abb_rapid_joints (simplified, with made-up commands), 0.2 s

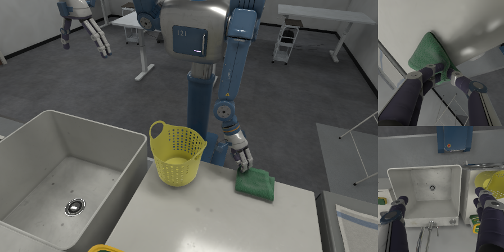R joints 161 0 84 0 -76 -90, 547 -225 392, 0 0 -100, 0 100 0, 126, tips 0 -75 146, 12 74 147, -12 74 147. L joints 125 1 107 -85 -29 125, 549 341 47, 21 48 -85, -65 -58 -49, 2, tips 0 17 147, 12 -2 147, -12 -2 148. Torso joints 774. Camera 1067 277 650, -72 -21 -66, -31 95 4
T_ROB_R: MoveAbsJ [161.0,0.0,84.5,0.0,-75.6,-90.0], v10, fine, tool0;
T_ROB_R: g_MoveTo 126.1;
T_ROB_R: Set_thumb [0.0,-74.9,145.6];
T_ROB_R: Set_index [11.5,73.6,146.7];
T_ROB_R: Set_middle [-11.5,73.6,146.7];
T_ROB_L: MoveAbsJ [125.3,0.8,107.0,-85.2,-29.2,124.8], v10, fine, tool0;
T_ROB_L: g_MoveTo 2.3;
T_ROB_L: Set_thumb [0.0,17.4,146.6];
T_ROB_L: Set_index [11.5,-1.9,147.5];
T_ROB_L: Set_middle [-11.5,-2.2,147.6];
Set_torso [774.2];

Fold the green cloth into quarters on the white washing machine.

T_ROB_R: MoveAbsJ [161.0,-0.1,84.5,0.0,-75.6,-90.0], v10, fine, tool0;
T_ROB_L: MoveAbsJ [126.6,2.3,107.0,-83.5,-28.0,120.1], v40, fine, tool0;
T_ROB_L: g_MoveTo 0.0;
T_ROB_L: Set_thumb [0.0,10.4,143.6];
T_ROB_L: Set_index [11.5,4.1,144.5];
T_ROB_L: Set_middle [-11.5,3.8,144.6];
